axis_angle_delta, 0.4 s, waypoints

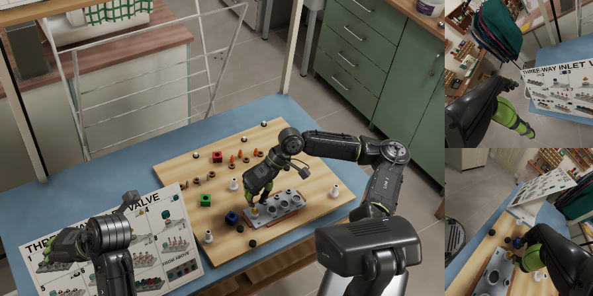R 353 -334 107, -3 3 -100, 60 80 1, 6, tips 16 32 124, 16 62 126, 7 44 67, -10 41 60, -22 40 54. L 567 163 371, 0 0 -100, -100 0 0, 96, tips 15 12 123, 21 -106 124, 4 -106 125, -13 -107 122, -28 -104 102. Base. Camera 112 527 1287, 26 -63 -73, -91 -42 3

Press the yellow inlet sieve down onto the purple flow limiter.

right position: -0.8 -0.9 -0.8; rotation: 0.61 -0.79 -0.01 6.2; gripper: 0.7; thumb: -0.1 0.0 0.0; index: 0.0 0.0 0.0; middle: -0.1 0.0 0.5; ring: 0.0 -0.2 0.5; little: 0.1 -0.2 0.4
left position: 0.0 0.0 0.0; rotation: -0.65 -0.76 0.00 0.1
base: 0.0 0.0 0.0
